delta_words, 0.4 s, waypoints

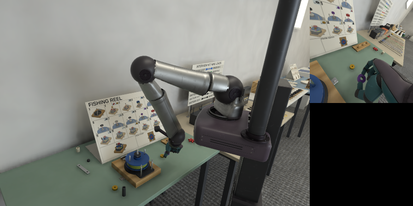R 101 652 950, -27 96 12, 41 0 91, 12, tips 17 28 106, 17 65 108, 6 44 63, -10 41 57, -22 41 52. Base. Camera 732, 2 35 94, 100 -6 0

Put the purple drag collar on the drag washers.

R left 85 up 47 near 26 ccw 9 close 12t500504498i501493497m500500500r500501499l500500499
